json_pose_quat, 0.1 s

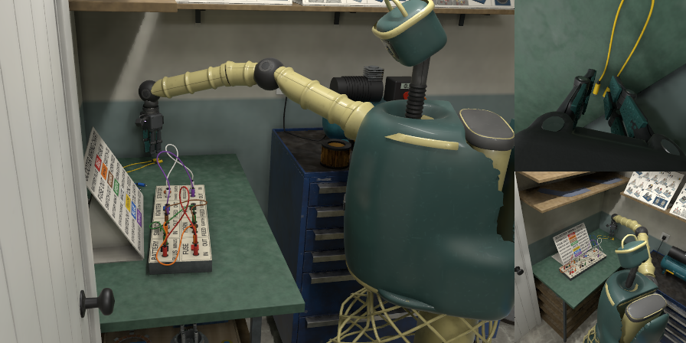R 976 -499 74, 0 0 -100, 83 -55 0, 26. Base. Camera 211 1372 813, 16 -91 -38, -98 -19 4
{"arm": {"position": [0.976, -0.499, 0.074], "rotation": [0.002, -0.881, -0.472, 0.000], "gripper": 0.026}, "base": [0.000, 0.000, 0.000]}

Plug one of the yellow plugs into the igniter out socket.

{"arm": {"position": [0.973, -0.499, 0.074]}}
